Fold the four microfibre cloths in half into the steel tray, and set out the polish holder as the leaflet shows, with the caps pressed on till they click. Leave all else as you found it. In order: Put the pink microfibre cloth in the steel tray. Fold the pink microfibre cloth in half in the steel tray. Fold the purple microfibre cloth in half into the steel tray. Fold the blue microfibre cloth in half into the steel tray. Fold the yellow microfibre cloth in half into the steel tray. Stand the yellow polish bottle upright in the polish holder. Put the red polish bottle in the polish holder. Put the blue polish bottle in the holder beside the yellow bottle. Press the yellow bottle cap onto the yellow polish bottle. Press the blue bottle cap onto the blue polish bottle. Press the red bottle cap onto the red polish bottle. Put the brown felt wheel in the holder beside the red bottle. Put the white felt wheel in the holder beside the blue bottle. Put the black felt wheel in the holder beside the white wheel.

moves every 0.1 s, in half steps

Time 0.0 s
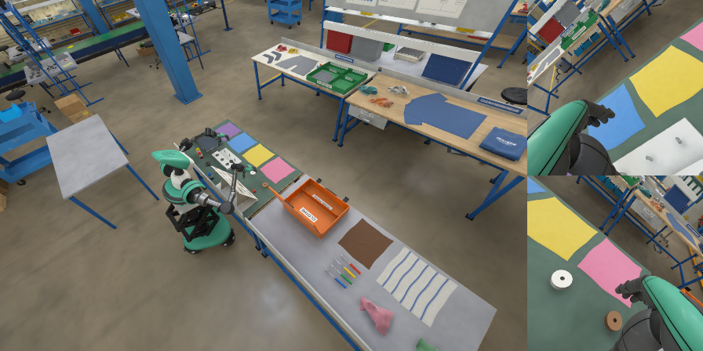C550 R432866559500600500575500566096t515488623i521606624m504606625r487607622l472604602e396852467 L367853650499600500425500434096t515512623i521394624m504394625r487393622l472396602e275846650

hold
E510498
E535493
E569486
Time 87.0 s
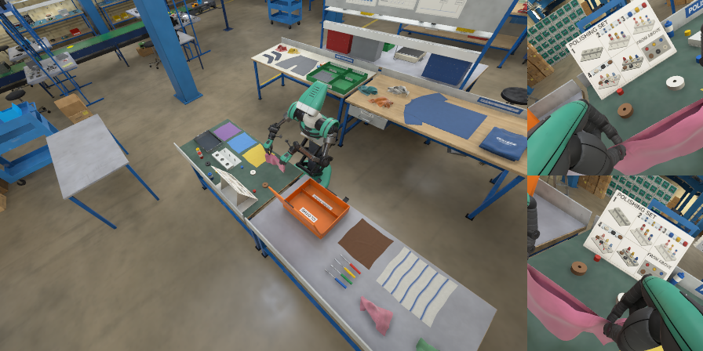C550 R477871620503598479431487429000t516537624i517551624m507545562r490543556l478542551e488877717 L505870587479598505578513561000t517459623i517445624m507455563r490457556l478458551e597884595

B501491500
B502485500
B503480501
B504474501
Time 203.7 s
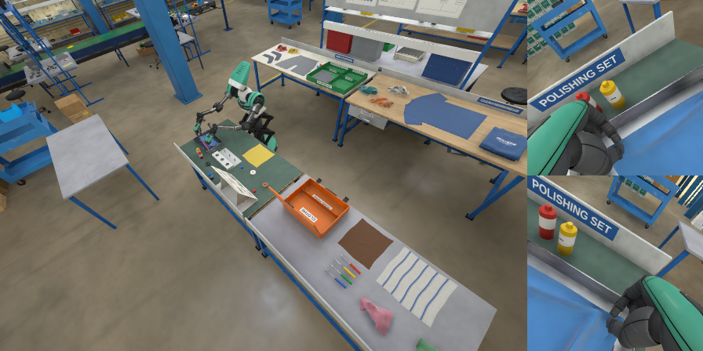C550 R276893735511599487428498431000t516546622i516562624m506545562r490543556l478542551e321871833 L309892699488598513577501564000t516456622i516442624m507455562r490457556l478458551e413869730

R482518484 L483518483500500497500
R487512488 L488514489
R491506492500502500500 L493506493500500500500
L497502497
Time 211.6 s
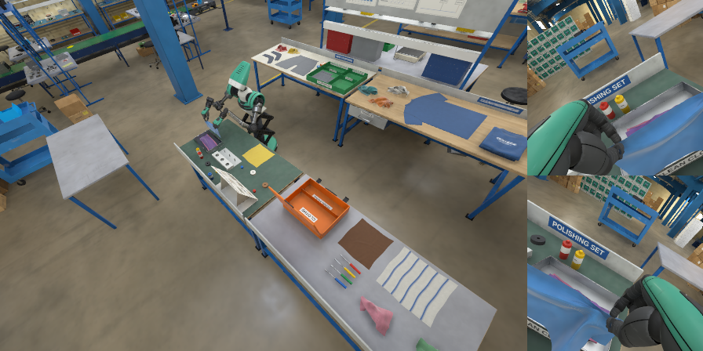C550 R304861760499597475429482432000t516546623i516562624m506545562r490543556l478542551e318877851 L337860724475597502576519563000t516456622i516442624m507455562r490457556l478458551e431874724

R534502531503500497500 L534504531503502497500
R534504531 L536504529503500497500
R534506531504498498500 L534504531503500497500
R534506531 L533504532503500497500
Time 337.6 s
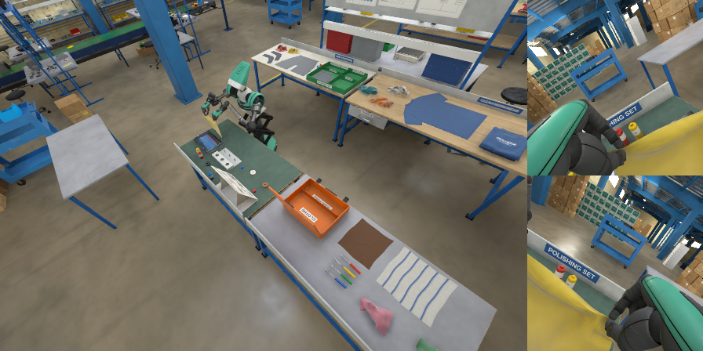C550 R306844760487592463435464433000t516542622i516557624m507545562r490543556l478541551e307864857 L337837725461592491574536557000t514465624i517451624m506455562r490457556l478458551e429862717

hold
hold
hold
hold
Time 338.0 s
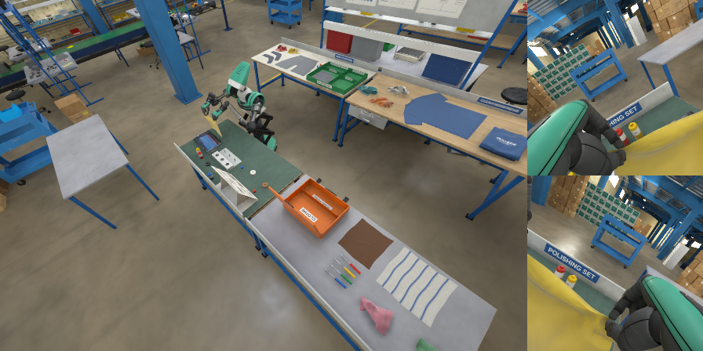C550 R306844760487592463435464433000t516542622i516557624m507545562r490543556l478541551e307864857 L337837725461592491574536557000t514465624i517451624m506455562r490457556l478458551e429862717

R496498496 L496498496
R488496492500500497500 L488498492501502499500
R478492485 L480498487
R471490479501500499500 L474498481501500499500
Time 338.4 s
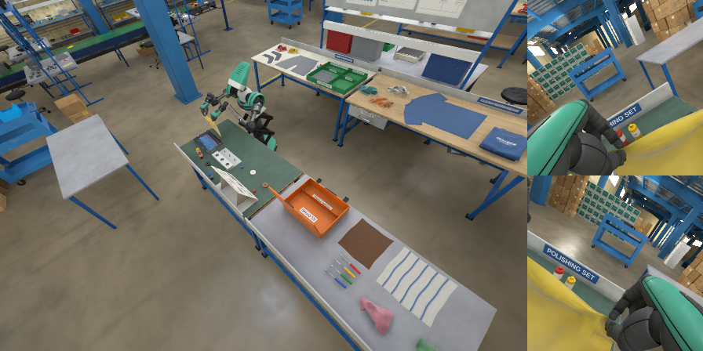C550 R303843758489592463435465433000t516542622i516557624m507545562r490543556l478541551e307864855 L334837723462592492574535557000t514465624i517451624m506455562r490457556l478458551e427861717

R466490478 L469498477501500499500
R465490476501502499500 L468498476
R465492473 L468498476503500500500
R465494473501500499500 L469498475
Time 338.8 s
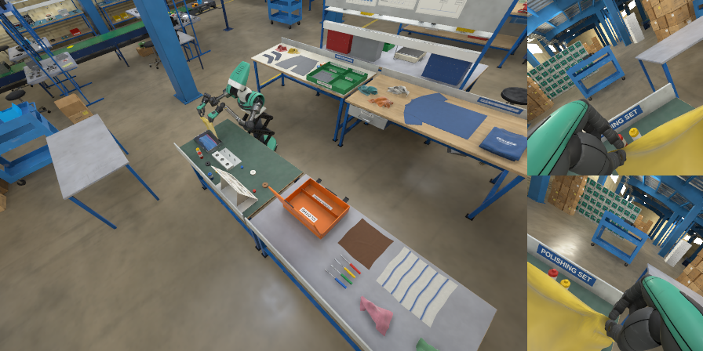C550 R295842752490593464434467433000t516542622i516557624m507545562r490543556l478541551e307861851 L327837718463593494575533557000t514465624i517451624m506455562r490457556l478458551e423859718

R465496473 L469498475501500499500
R466496472501500499500 L468498473501500499500
R466498472 L468500473501500499500
R466500469 L469502472
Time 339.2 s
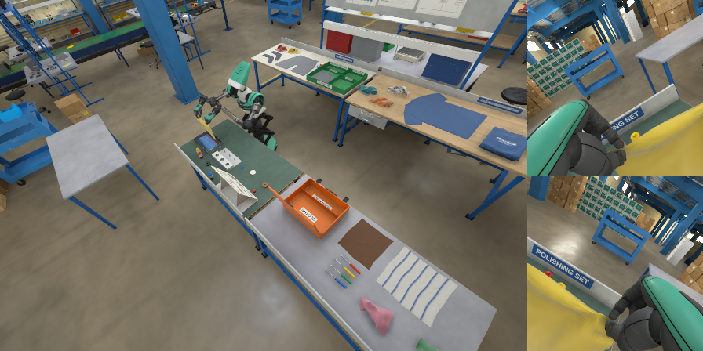C550 R288842746491593466434469432000t516542622i516557624m507545562r490543556l478541551e307859846 L320837712465593495576531557000t514465624i517451624m506455562r490457556l478458551e419857719

R464502468500500500500 L469502472500500500500
R464502468501500499500 L469504472501500499500
R466504469 L469504472
R467504470 L470506473
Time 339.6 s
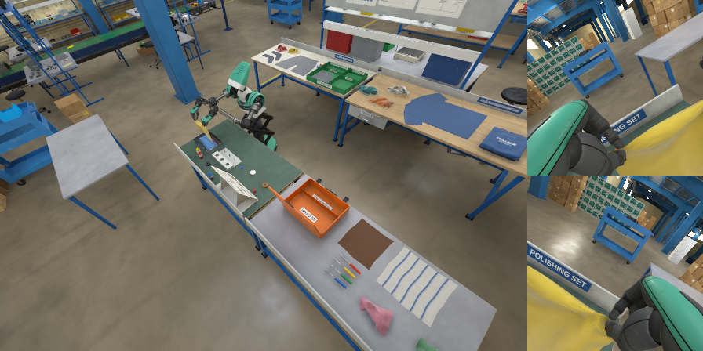C550 R280843739492594467433470432000t516542622i516557624m507545562r490543556l478541551e308856840 L313838706466594496576530558000t514465624i517451624m506455562r490457556l478458551e415854720

R469508475501500499500 L473506476501498499500
R473510479 L478510480
R479518481501500499500 L481520483501500499500
R484526485501502499500 L485528487
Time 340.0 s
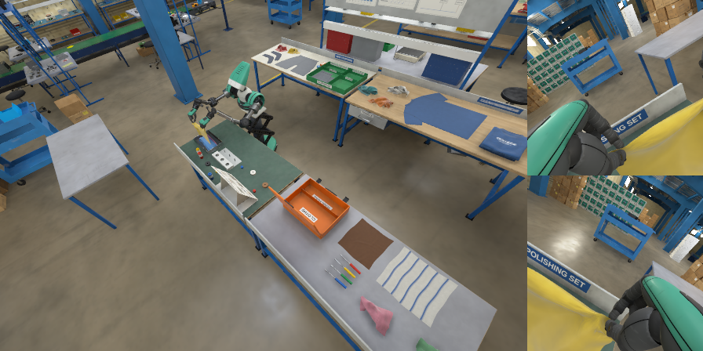C550 R275846735494595468433472431000t516542622i516557624m507545562r490543556l478541551e309854836 L308841702467594497576528558000t514465624i517451624m506455562r490457556l478458551e412853722

R490526491 L490526491501500499500
R494518495 L494518495
R497508497 L499508499
R500502500
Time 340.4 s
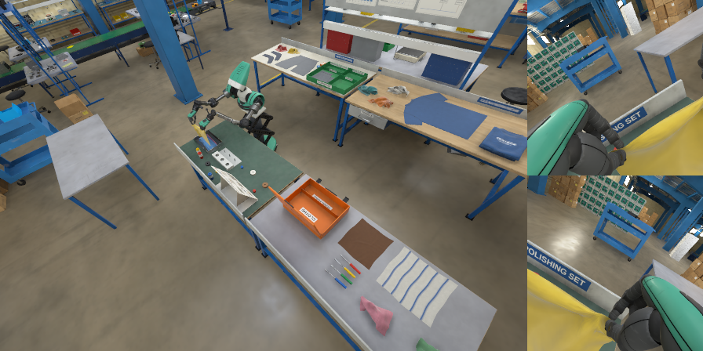C550 R273849733493595468432472432000t516542622i516557624m507545562r490543556l478541551e309856836 L307845701468595498576527558000t514465624i517451624m506455562r490457556l478458551e412854722

hold
hold
hold
hold
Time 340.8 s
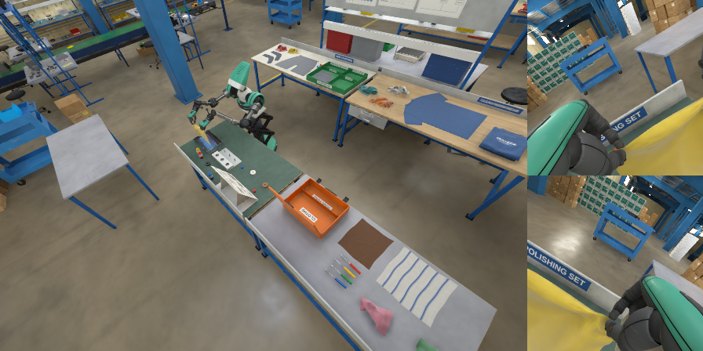C550 R273849733493595468432472432000t516542622i516557624m507545562r490543556l478541551e309856836 L307845701468595498576527559000t514465624i517451624m506455562r490457556l478458551e412854722

hold
hold
R504502504501500499500 L503502503
R509506508 L507506507
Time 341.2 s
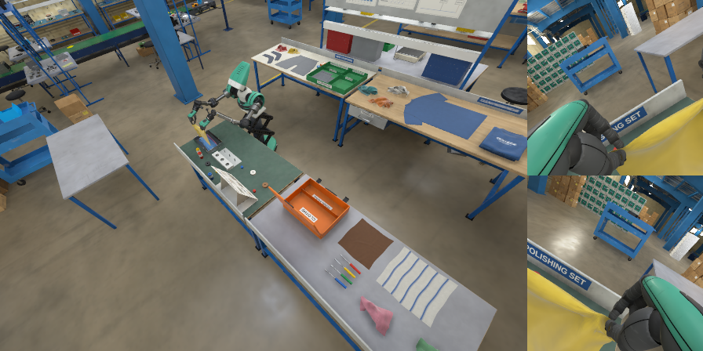C550 R274850734494595469432473432000t516542622i516557624m507545562r490543556l478541551e309856836 L307845701468595498576527559000t514465624i517451624m506455562r490457556l478458551e412854722

R513514515501500499500e495508517 L513514512500500497500
R518518519501498499500 L519518515501500496500
R522522520503498497500 L522522517e522514493
R522524520504500496500 L522524520503500497500
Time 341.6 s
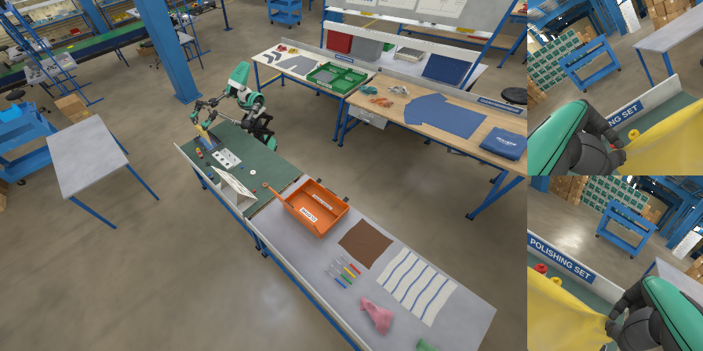C550 R278854738496595470432475431000t516542622i516557624m507545562r490543556l478541551e309859840 L311849704469595498577526559000t514465624i517451624m506455562r490457556l478458551e415857721

R524524522 L522526520
R524526522503500497500 L522526520503500497500
R522526520503500497500 L522526520501500496500
R521526519503500497500 L522526517503500494500
